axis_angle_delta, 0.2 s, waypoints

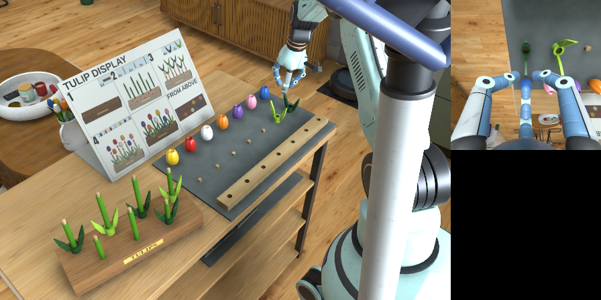R 457 -371 98, 14 -1 -99, 51 86 7, 24, tips 0 -20 147, 18 10 147, -17 10 147. Base. Camera -118 590 833, 48 -55 -68, -76 -65 0

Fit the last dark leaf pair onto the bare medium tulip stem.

position: 0.1 0.0 -1.4; gripper: 2.3; thumb: 0.0 0.1 0.0; index: -0.1 -0.1 0.0; middle: 0.1 -0.1 0.0
base: 0.0 0.0 0.0
